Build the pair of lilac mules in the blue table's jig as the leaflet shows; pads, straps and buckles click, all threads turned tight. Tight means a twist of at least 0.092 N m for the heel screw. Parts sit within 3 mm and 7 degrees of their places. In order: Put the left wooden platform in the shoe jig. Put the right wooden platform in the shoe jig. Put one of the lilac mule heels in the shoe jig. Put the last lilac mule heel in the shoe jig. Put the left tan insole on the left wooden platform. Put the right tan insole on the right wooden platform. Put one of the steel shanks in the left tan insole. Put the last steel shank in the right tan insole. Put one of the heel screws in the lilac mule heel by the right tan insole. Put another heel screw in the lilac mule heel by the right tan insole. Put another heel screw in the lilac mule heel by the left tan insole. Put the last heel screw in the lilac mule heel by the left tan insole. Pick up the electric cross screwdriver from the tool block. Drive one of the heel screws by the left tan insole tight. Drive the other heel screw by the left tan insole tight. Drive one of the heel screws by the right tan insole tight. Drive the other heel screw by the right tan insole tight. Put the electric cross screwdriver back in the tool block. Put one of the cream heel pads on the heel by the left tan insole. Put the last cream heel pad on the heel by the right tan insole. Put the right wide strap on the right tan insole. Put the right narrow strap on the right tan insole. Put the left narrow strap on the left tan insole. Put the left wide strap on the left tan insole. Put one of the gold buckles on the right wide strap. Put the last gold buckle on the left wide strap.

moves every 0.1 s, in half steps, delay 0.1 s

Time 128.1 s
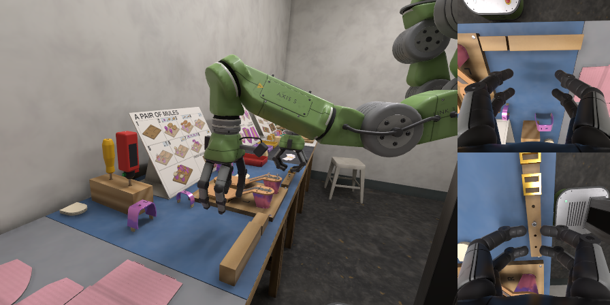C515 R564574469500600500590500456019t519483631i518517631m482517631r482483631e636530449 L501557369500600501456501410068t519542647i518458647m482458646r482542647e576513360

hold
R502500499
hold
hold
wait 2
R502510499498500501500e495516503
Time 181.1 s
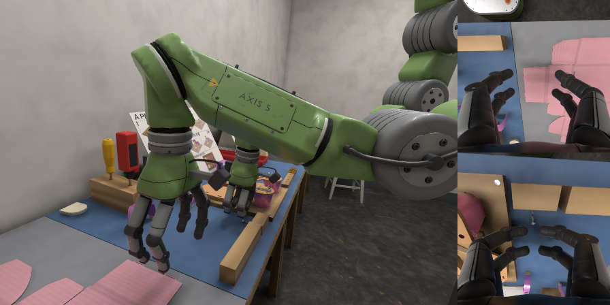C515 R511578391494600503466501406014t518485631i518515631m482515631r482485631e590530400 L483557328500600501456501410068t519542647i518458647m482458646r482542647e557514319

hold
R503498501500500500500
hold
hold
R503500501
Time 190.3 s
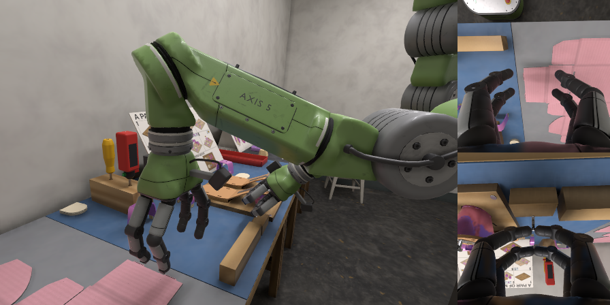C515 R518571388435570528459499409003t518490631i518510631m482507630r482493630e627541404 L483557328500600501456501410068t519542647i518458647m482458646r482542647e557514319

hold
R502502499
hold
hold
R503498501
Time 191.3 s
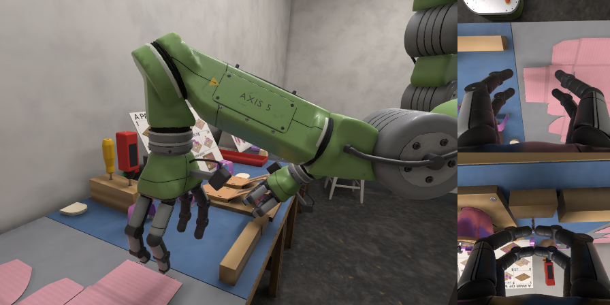C515 R518571388435571528460500409003t518490631i518510631m482507630r482493630e627541404 L483557328500600501456501410068t519542647i518458647m482458646r482542647e557514319

R493496503
R491500504
R491502504
R497504504
R501506502
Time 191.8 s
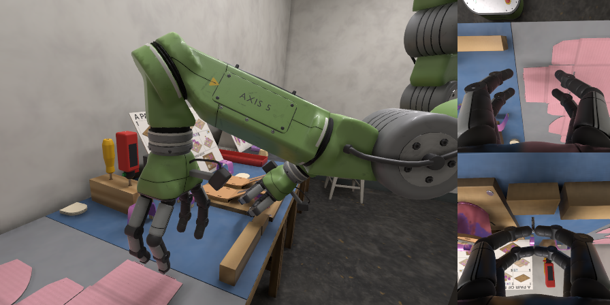C515 R516571389436571529459500409003t518490631i518510631m482507630r482493630e625541404 L483557328500600501456501410068t519542647i518458647m482458646r482542647e557514319

R503506501
R504504500
R506502499
R508500498
R507498497
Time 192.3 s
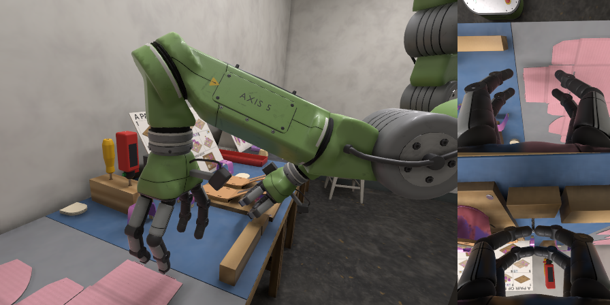C515 R516572389436571529459501409003t518490631i518510631m482507630r482493630e625541404 L483557328500600501456501410068t519542647i518458647m482458646r482542647e557514319

R507498497
R508498498
R508498498
R508498498
R508498498
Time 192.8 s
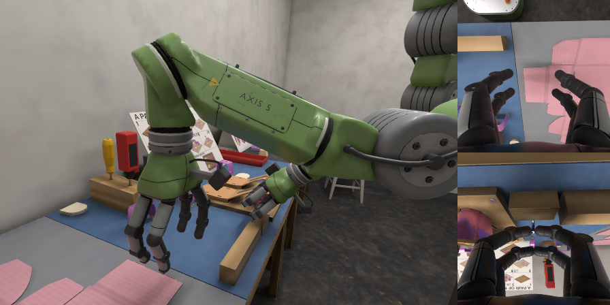C515 R518572388436571529460500409003t518490631i518509631m482507630r482493630e626541404 L483557328500600501456501410068t519542647i518458647m482458646r482542647e557514319

R506498499
hold
hold
R504498498
R505500497499500503500
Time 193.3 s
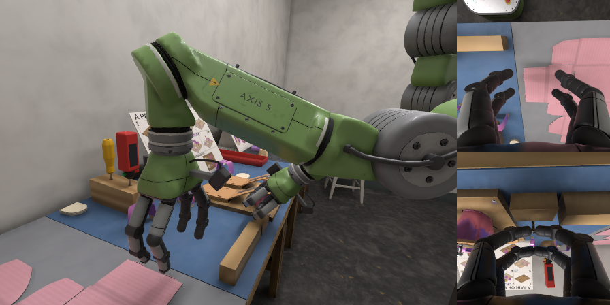C515 R519572388436571529459500409003t518490631i518510631m482507630r482493630e627541404 L483557328500600501456501410068t519542647i518458647m482458646r482542647e557514319

R506500499
R506500499
R506500499
R506500499
R506500499
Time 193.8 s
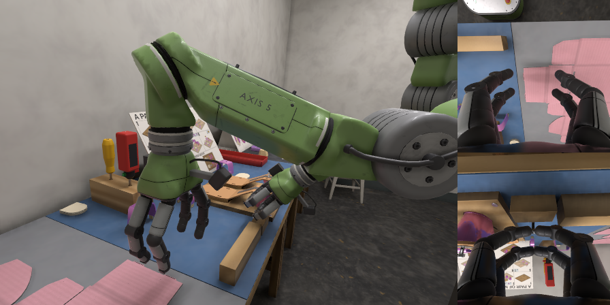C515 R520572387435571528459500409003t518490631i518510631m482507630r482493630e628541405 L483557328500600501456501410068t519542647i518458647m482458646r482542647e557514319

R505500497
R505502497
R506502499
R506500499
R504500500
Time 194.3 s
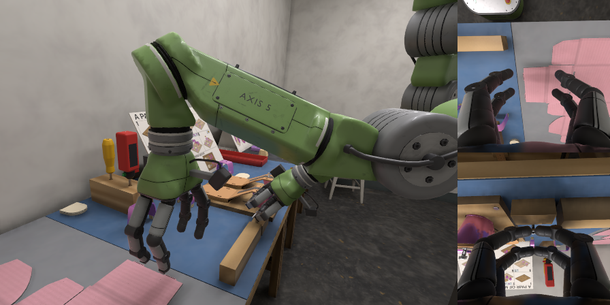C515 R521573387435571529459500409003t518490631i518509631m482507630r482493630e628541405 L483557328500600501456501410068t519542647i518458647m482458646r482542647e557514319

hold
hold
R501496502
R498492501
R498484501
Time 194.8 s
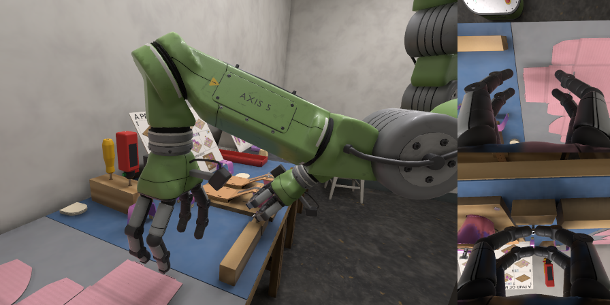C515 R521573387435571528460500409003t518490631i518509631m482507630r482493630e628541405 L483557328500600501456501410068t519542647i518458647m482458646r482542647e557514319

R499480503
R501480502
R501482502
R500486500
hold
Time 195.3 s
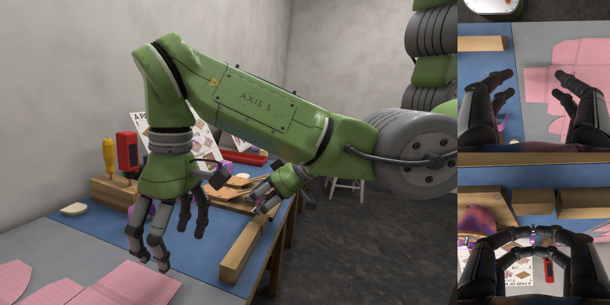C515 R520568387435571528460500409003t518490631i518509631m482507630r482493630e627541405 L483557328500600501456501410068t519542647i518458647m482458646r482542647e557514319

hold
hold
hold
R503486512502492490500
R504472522506482480500
R505468535508468465500
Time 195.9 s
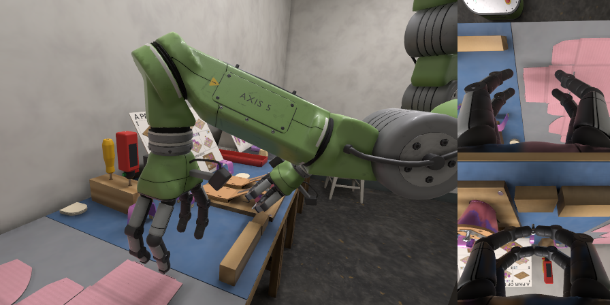C515 R520567389437573527463502407003t518490631i518509631m482507630r482493630e627541404 L483557328500600501456501410068t519542647i518458647m482458646r482542647e557514319

R506474541509456454500
R507480548507448448500
R505482548503444450500
R506486550500442452500
R506488550496440453500
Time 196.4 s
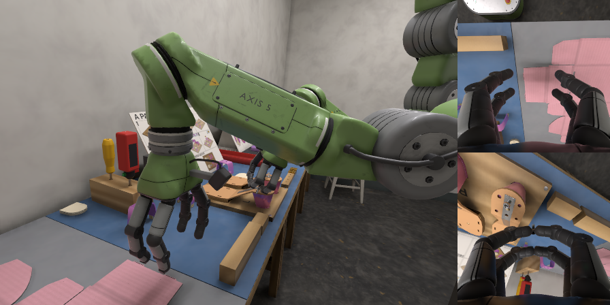C515 R522561399463592510509514401003t518490631i518509631m482507630r482493630e616537403 L483557328500600501456501410068t519542647i518458647m482458646r482542647e557514319

R505492548491440458500
R506496546488446464500
R504504533492464477500
R504508518498484490500i500496498r500503499
hold
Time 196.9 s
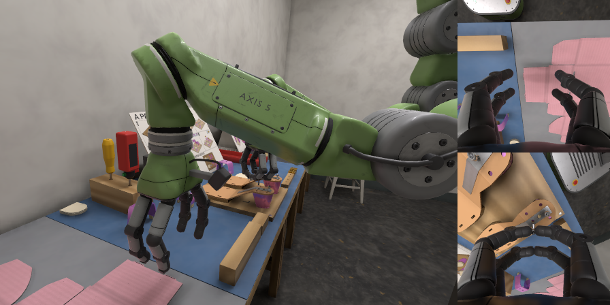C515 R523561409491599493551498414003t518490631i518509631m482507630r482493630e601527408 L483557329500600501456501410068t519542647i518458647m482458646r482542647e557514319

hold
hold
R503500501
hold
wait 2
R503500501
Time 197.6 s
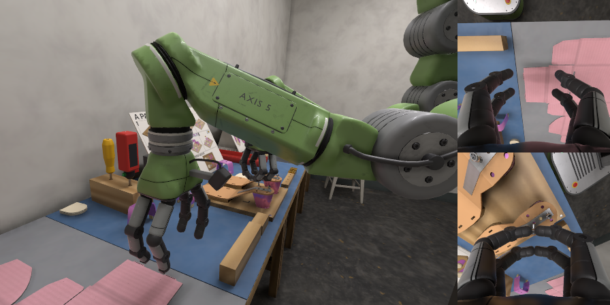C515 R524562410492599493551498414003t518490631i518509631m482507630r482494630e601527408 L483557329500600501456501410068t519542647i518458647m482458646r482542647e557514319

R503502501
R502504499
R502506499
R503506501
R503506501
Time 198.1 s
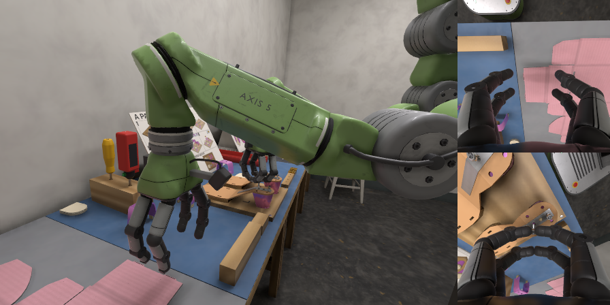C515 R524563409491599493551498414003t518490631i518509631m482507630r482494630e601527408 L483557328500600501456501410068t519542647i518458647m482458646r482542647e557514319

R503504501
R502504499
hold
R503502501
R503502501
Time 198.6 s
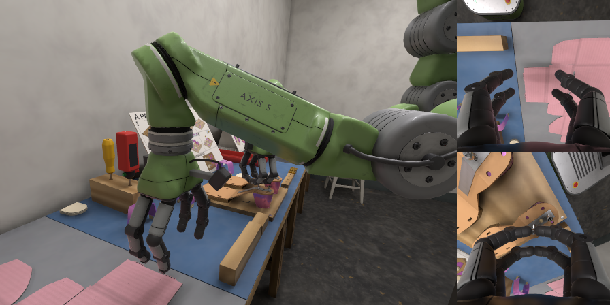C515 R524564409491599493551498414003t518490631i518509631m482507630r482494630e601528408 L483557328500600501456501410068t519542647i518458647m482458646r482542647e557514319

hold
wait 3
R504500498
hold
R503502501
hold
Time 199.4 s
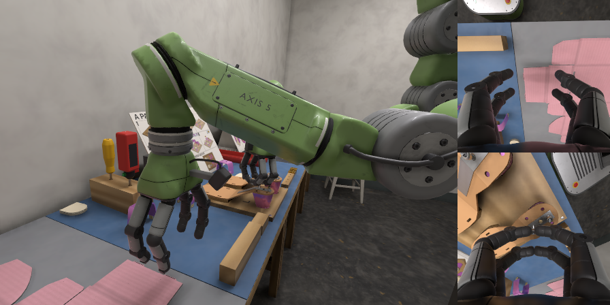C515 R524565409491599493551498414003t518490631i518509631m482507630r482494630e602528408 L483557328500600501456501410068t519542647i518458647m482458646r482542647e557514319

R503502501
hold
R502500499
hold
hold
hold
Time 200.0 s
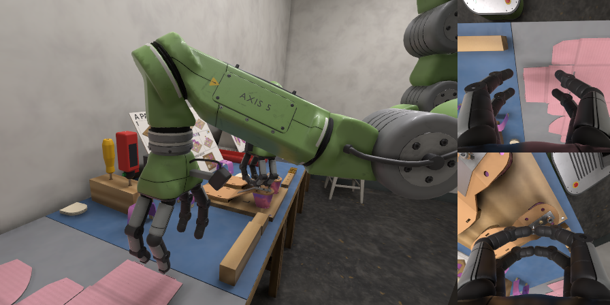C515 R524566409491599493551498414003t518490631i518509631m482507630r482494630e602529408 L483557328500600501456501410068t519542647i518458647m482458646r482542647e557514319

hold
R503500501
hold
R504502500
hold
R502502499
hold
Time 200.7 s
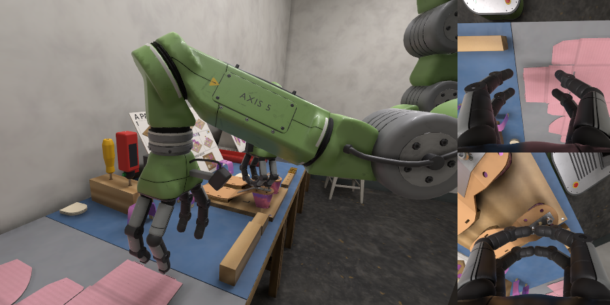C515 R524566409491599493551498414003t518490631i518509631m482507630r482494630e602529408 L483557328500600501456501410068t519542647i518458647m482458646r482542647e557514319

R502502499
hold
hold
R503502501
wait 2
R503500501i500498499r500502499
R503498501t500501500i500499500m500499500r500501500
Rt500499500i500501500m500501500r500499500
Rt500498500
Rt500497500i500503500m500502500r500498500
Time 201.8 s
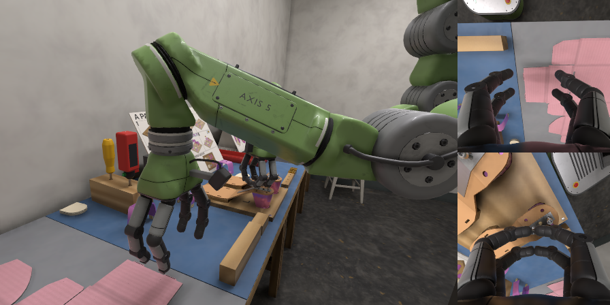C515 R524566409492599493551498414004t518490631i518509631m482508630r482493630e602529408 L483557328500600501456501410068t519542647i518458647m482458646r482542647e557514319

R503496501t500494500i500506500m500508500r500492500
R503490501t500496500i500506500r500492500
R504484503
R510478511
R518476525
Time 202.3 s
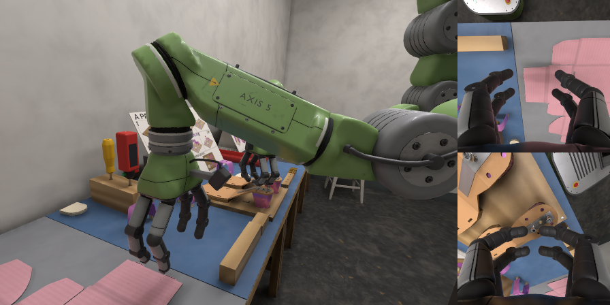C515 R524564410491599493551499414015t518484631i518516631m482515630r482485630e602528408 L483557328500600501456501410068t519542647i518458647m482458646r482542647e557514319

R534472548502500499500
R548472570503500496500r500499500
R558472588
R564474596502500495500
R567476601504500494500
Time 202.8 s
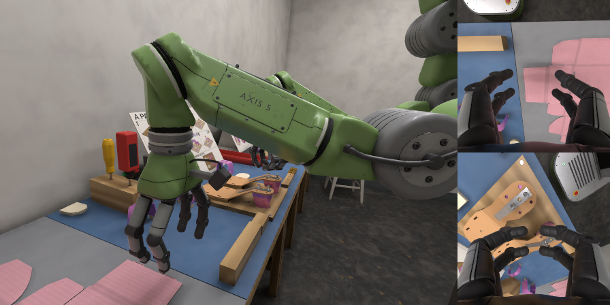C515 R535557426492600494551499414016t518484631i518516631m482516630r482484630e607525411 L483557328500600501456501410068t519542647i518458647m482458646r482542647e557514319

R567478601
R567478601505500496500
R567480601506500495500
R567480601506500493500
R567480601
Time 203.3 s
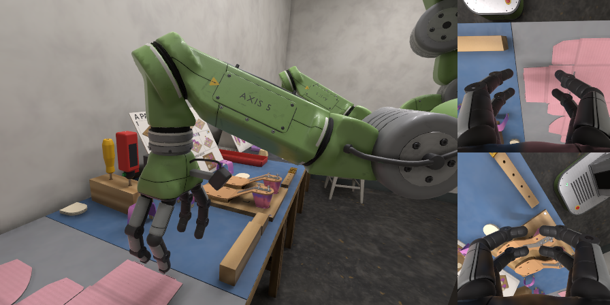C515 R551552452496600497551500414016t518484631i518516631m482516630r482484630e614518415 L483557329500600501456501410068t519542647i518458647m482458646r482542647e557514319

R564480596505500496500
R560482587505500496500
R547484568
R534488548503500496500
R518494525e503478505 Le498502501
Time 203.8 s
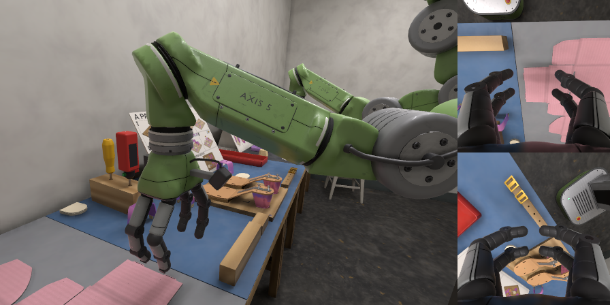C515 R565547473499600499551500414016t518484631i518516631m482516630r482484630e616511420 L483557329500600501456501410068t519542647i518458647m482458646r482542647e557514319

hold
hold
hold
hold
hold
hold
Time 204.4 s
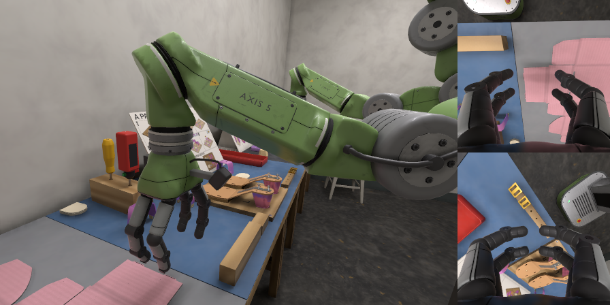C515 R567547475500600500551500414016t518484631i518516631m482516630r482484630e616508421 L483557329500600501456501410068t519542647i518458647m482458646r482542647e557514319

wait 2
B503499500
B512498500
B526496501
B538494502
B546493502
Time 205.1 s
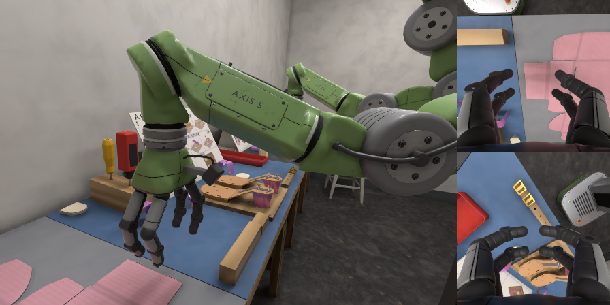C515 R562546478499600500551501414016t518484631i518516631m482516630r482484630e612508424 L479556331499600501456501410068t519542647i518458647m482458646r482542647e553514322

B548493501
B545493501
B538494501
B527495501
B513498501
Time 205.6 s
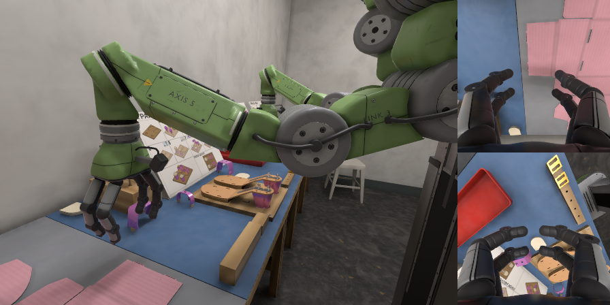C515 R540548492500600499552499415016t518484631i518516631m482516630r482484630e592508436 L458557344500600500456500410068t519542647i518458647m482458646r482542647e534514334

hold
hold
hold
hold
hold
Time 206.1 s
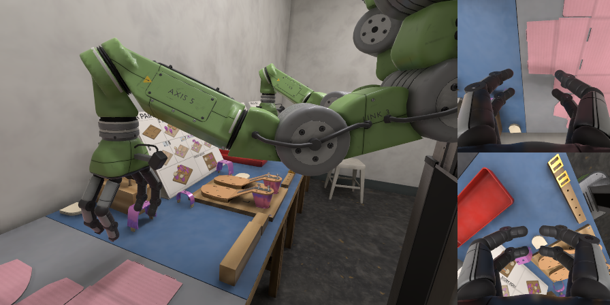C515 R540547491499600500552500415016t518484631i518516631m482516630r482484630e589508437 L458556344500600501456501410068t519542647i518458647m482458646r482542647e532514336

hold
hold
hold
hold
Rt500495505i500504505m500505505r500496505
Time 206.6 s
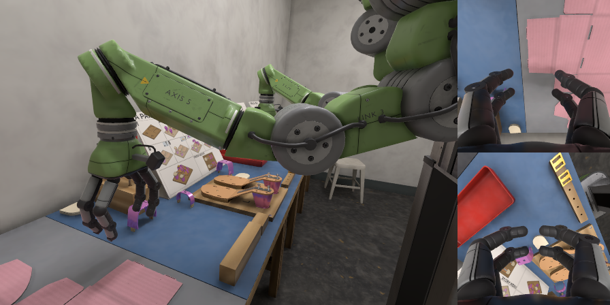C515 R540547492500600500552500415016t518484631i518516631m482516630r482484630e589508438 L457557344500600501456501410068t519542647i518458647m482458646r482542647e531514336

Rt500480514i500520514m500520514r500480514
Rt500462517i500541517m500541518r500459518
R500500500t500452510i500549510m500549511r500452511
Rt500463502i500534503m500534503r500466503
Rt500479498i500521498m500521498r500479498
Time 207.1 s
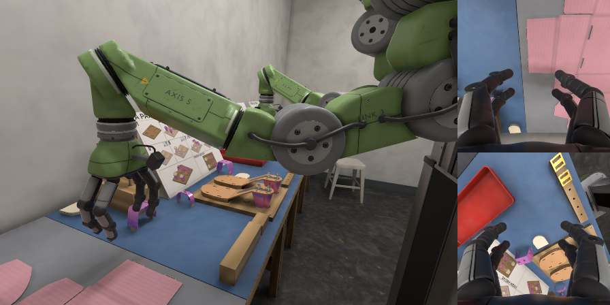C515 R539547492500600500552500415105t518439649i518561649m482561649r482440649e589508438 L457557344500600501456501410068t519542647i518458647m482458646r482542647e531514336

Ri500509498m500509498r500491498 L502498499
hold
Rt500503500i500500499m500499499r500500499
Rt500512500i500493500m500493500r500507500 L497490512
Rt500514500i500488500m500489500r500511500 L493478528
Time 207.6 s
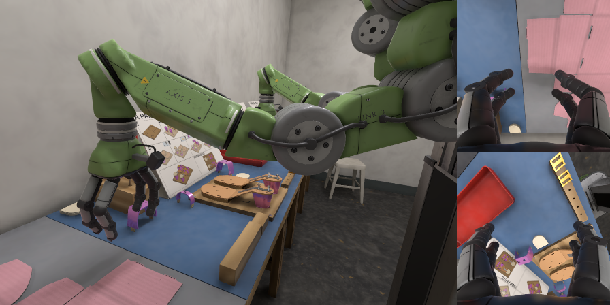C515 R539547492500600500552500415126t518429647i518573647m482572647r482427647e589508438 L457557345500600501456501410068t519542647i518458647m482458646r482542647e531514336

Ri500488500m500489500r500511500 L485462549
Rt500506499i500489499m500490499r500510499 L478450566
Rt500504500i500489500m500490500r500511500 L469440581
Rt500504500i500488500m500489500r500511500 L466434589500502500500
Rt500505500i500488500m500488500r500512500 L465430591
